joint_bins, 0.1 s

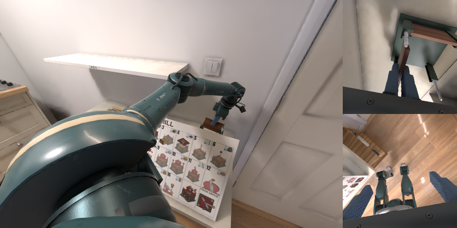R joints 136 36 -104 99 -52 98 -119, 388 -145 419, 0 0 -100, 0 -100 0, 110. L joints 93 36 -111 50 -86 89 -44, 567 402 132, -16 23 -96, -83 -56 1, 7. Torso joints 411. Base. Head 57 34. Camera 74 72 558, 45 70 -56, 84 -54 0

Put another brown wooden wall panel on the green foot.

128 128 128 128 128 128 128 255 125 127 128 126 128 125 128 0 128 128 128 128 128 128
